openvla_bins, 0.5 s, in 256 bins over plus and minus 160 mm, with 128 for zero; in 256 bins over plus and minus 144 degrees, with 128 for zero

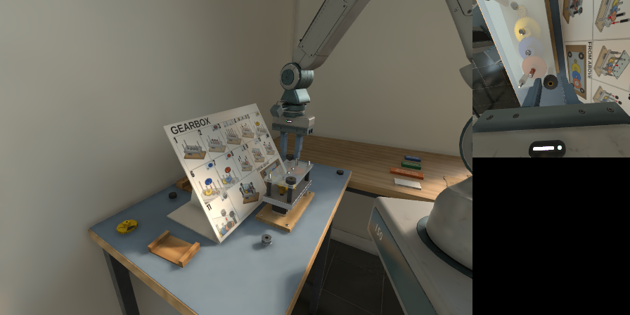R 166 -10 674, 1 93 37, -77 -22 59, 33. Base. Camera 1231, -1 -93 -37

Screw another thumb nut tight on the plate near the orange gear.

129 128 128 128 120 125 1 128 128 128
